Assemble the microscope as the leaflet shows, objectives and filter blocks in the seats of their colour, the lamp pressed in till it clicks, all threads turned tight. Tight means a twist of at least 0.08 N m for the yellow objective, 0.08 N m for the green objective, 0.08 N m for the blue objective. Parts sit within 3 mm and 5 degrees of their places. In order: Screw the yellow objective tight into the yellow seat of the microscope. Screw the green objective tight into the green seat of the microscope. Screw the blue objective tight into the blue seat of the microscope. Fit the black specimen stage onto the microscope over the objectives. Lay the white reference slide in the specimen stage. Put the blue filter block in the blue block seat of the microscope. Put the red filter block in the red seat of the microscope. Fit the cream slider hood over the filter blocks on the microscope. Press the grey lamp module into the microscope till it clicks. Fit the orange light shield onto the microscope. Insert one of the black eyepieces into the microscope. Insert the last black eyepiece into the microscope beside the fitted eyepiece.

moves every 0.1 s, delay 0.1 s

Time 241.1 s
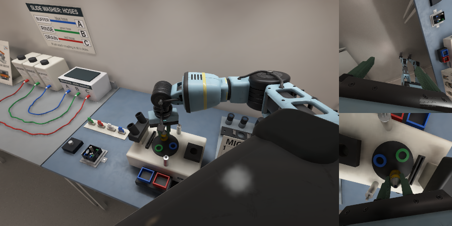C544 R493637357500600500402500482025e567568342 L387568254500600501585500553110e365540185 E468544

hold
hold
R500500500
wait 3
R500501501501513500500
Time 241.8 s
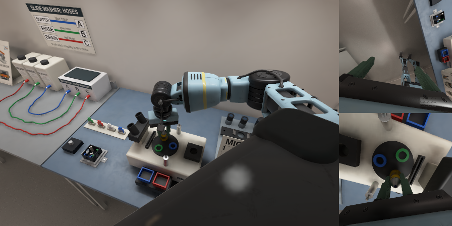C544 R493637357500600500402500482025e567568342 L387568255500600501585500553110e365540185 E468544

R500501501501527500500
R500501501500539500500
R500501500500548500500
R500501500500552500500
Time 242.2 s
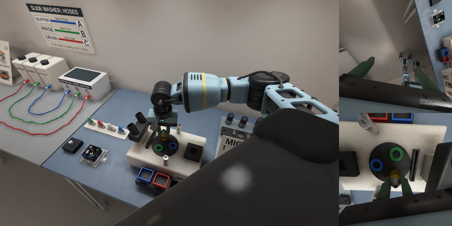C544 R493637357500600500403500525025e567569342 L387568255500600501585500553110e365540186 E468544

R500501500500552500500
R500501500500552500500
R500501500500553500500
R500501500500552500500
